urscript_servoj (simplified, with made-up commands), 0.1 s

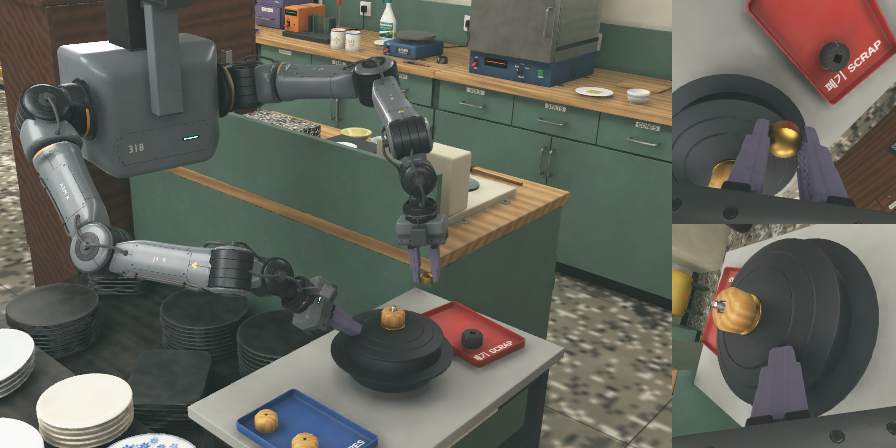R joints 49 5 -40 60 -57 -21 -103, 635 98 125, 28 72 -63, 50 -67 -55, 0. L joints 100 31 -111 68 -73 6 74, 639 287 186, 15 5 -99, 80 59 15, 28. Torso joints 407. Base. Camera 1699 -789 921, -72 57 -39, 62 79 1
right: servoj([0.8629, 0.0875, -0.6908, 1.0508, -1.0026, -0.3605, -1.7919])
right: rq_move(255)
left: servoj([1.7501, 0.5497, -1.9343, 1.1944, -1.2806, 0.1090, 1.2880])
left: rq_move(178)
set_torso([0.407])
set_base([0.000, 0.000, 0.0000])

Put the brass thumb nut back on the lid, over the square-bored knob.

right: servoj([0.8601, 0.0852, -0.6981, 1.0428, -0.9963, -0.3681, -1.7957])
right: rq_move(252)
left: servoj([1.7630, 0.4435, -1.9915, 1.1030, -1.2772, 0.2089, 1.5973])
left: rq_move(192)
set_torso([0.406])
set_base([0.000, 0.000, 0.0001])
